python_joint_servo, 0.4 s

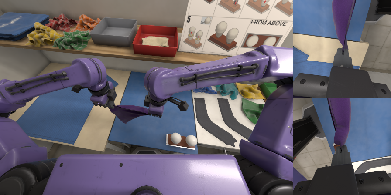R joints 123 31 80 130 -36 -94 43, 301 -39 282, 0 0 -100, 98 -20 0, 2. L joints 98 61 99 136 -34 -121 17, 341 170 282, 0 0 -100, -98 20 0, 2. Torso joints 753. Base. Head 0 57. Camera 120 0 696, 54 0 -84, 0 -100 0
right.servo_j([2.141, 0.539, 1.390, 2.268, -0.626, -1.633, 0.755])
right.gripper.move(0.002)
left.servo_j([1.707, 1.059, 1.726, 2.370, -0.597, -2.117, 0.293])
left.gripper.move(0.002)
torso.move(0.753)
base.move(0.000, 0.000, 0.000)
head.move(0.000, 1.001)

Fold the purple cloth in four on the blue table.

right.servo_j([2.143, 0.541, 1.388, 2.270, -0.621, -1.638, 0.754])
right.gripper.move(0.004)
left.servo_j([1.708, 1.071, 1.724, 2.370, -0.596, -2.125, 0.285])
left.gripper.move(0.005)
head.move(0.002, 1.002)
